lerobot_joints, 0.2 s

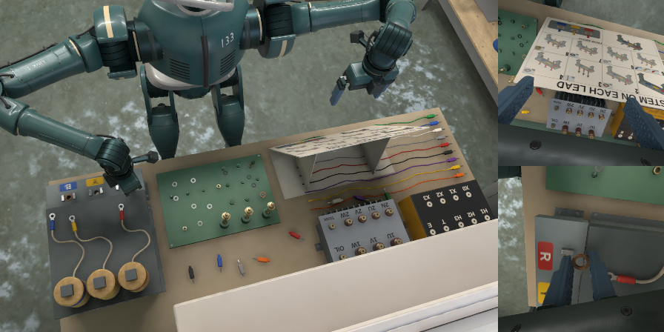R joints 112 66 -118 128 -87 78 -51, 352 -259 932, 0 1 -100, 94 35 0, 20. L joints 148 71 -112 110 -60 115 -138, 330 349 1182, 0 0 -100, 0 100 0, 110. Torso joints 380. Base. Camera 763 -141 1987, -35 20 -92, 25 96 11
{"right_j1.pos": 112.2, "right_j2.pos": 65.5, "right_j3.pos": -118.4, "right_j4.pos": 127.8, "right_j5.pos": -87.3, "right_j6.pos": 78.0, "right_j7.pos": -51.0, "right_grip.pos": 18, "left_j1.pos": 148.2, "left_j2.pos": 70.7, "left_j3.pos": -111.6, "left_j4.pos": 109.6, "left_j5.pos": -60.2, "left_j6.pos": 115.1, "left_j7.pos": -137.9, "left_grip.pos": 100, "t1.pos": 380.1, "forward.pos": 0.0, "left.pos": 0.0, "turn_left.pos": 0.0}

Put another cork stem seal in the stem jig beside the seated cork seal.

{"right_j1.pos": 113.7, "right_j2.pos": 74.7, "right_j3.pos": -118.7, "right_j4.pos": 127.9, "right_j5.pos": -88.5, "right_j6.pos": 82.0, "right_j7.pos": -50.2, "right_grip.pos": 13, "left_j1.pos": 148.2, "left_j2.pos": 70.7, "left_j3.pos": -111.6, "left_j4.pos": 109.6, "left_j5.pos": -60.2, "left_j6.pos": 115.1, "left_j7.pos": -137.9, "left_grip.pos": 100, "t1.pos": 380.1, "forward.pos": 0.0, "left.pos": 0.0, "turn_left.pos": 0.0}
